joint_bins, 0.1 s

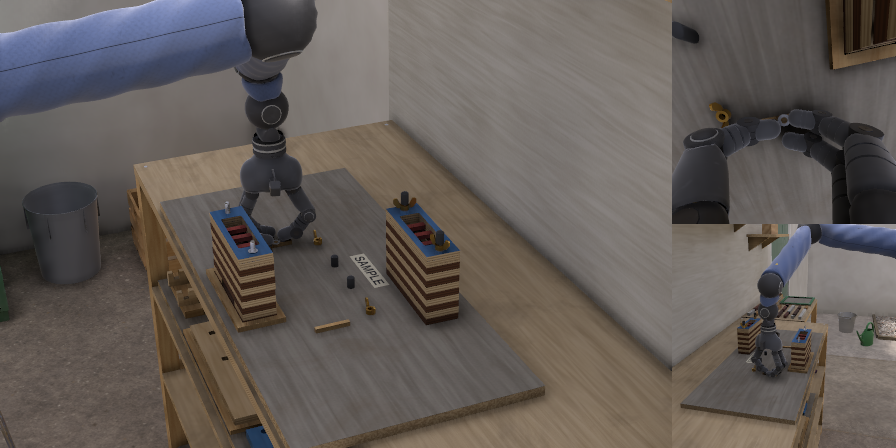R joints 101 14 -118 101 -63 5 11, 719 33 29, 0 0 -100, -96 27 0, 5, tips 0 -16 159, 15 14 160, -15 9 159. Torso joints 737. Base. Camera 200 -1721 1025, 30 83 -47, 93 -36 -3

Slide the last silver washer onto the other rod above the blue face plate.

129 128 129 129 127 129 128 0 128 128 128 128 128 128 128 128 128 128 128 128 128
